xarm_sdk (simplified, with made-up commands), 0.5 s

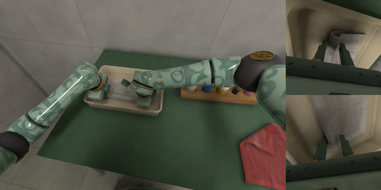R 523 -16 831, 37 -6 -93, 91 -16 37, 34. L 556 180 831, 37 -7 -93, 91 -16 38, 34. Base. Head 0 52. Camera 155 0 1331, 62 0 -79, 0 -100 0
right.set_servo_cartesian([522.6, -15.9, 830.7, 158.1, 0.0, 80.1])
right.set_gripper_position(264)
left.set_servo_cartesian([555.9, 180.3, 831.3, 157.8, 0.2, 80.1])
left.set_gripper_position(259)
base.move(0.0, 0.0, 0.0)
head.move(0.0, 52.0)

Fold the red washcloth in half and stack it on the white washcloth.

right.set_servo_cartesian([520.6, -23.1, 868.8, 159.2, -0.5, 78.9])
left.set_servo_cartesian([547.5, 184.7, 866.5, 159.1, 0.2, 79.9])
base.move(0.0, 0.1, 0.0)
head.move(-0.1, 52.0)
